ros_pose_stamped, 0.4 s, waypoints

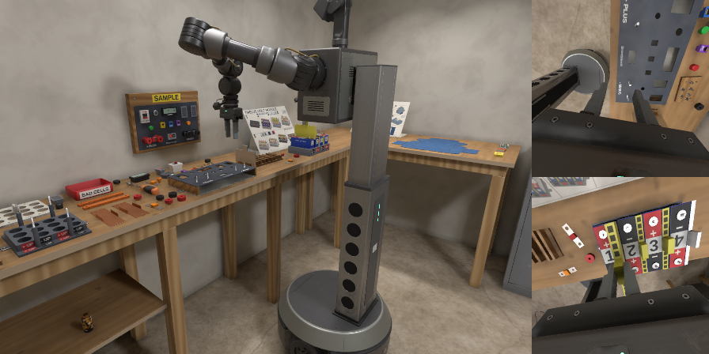R 476 -431 1044, 0 0 -100, -1 -100 0, 13. L 401 281 1072, 0 0 -100, 98 -18 0, 46. Base. Camera -596 1266 1321, 60 -74 -30, -77 -63 0
right_pose: {position: {x: 0.4761, y: -0.4306, z: 1.0435}, orientation: {x: -1.000, y: 0.006, z: 0.002, w: 0.002}}
right_gripper: {position: 0.0131}
left_pose: {position: {x: 0.4010, y: 0.2812, z: 1.0719}, orientation: {x: -0.768, y: -0.641, z: 0.001, w: 0.001}}
left_gripper: {position: 0.0458}
base: {forward: 0.0000, left: 0.0000, turn_left: 0.000}

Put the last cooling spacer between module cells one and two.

right_pose: {position: {x: 0.4730, y: -0.4301, z: 1.0013}, orientation: {x: -1.000, y: 0.006, z: -0.022, w: 0.000}}
right_gripper: {position: 0.0001}
left_pose: {position: {x: 0.4008, y: 0.2814, z: 1.0719}, orientation: {x: -0.768, y: -0.641, z: 0.003, w: 0.000}}
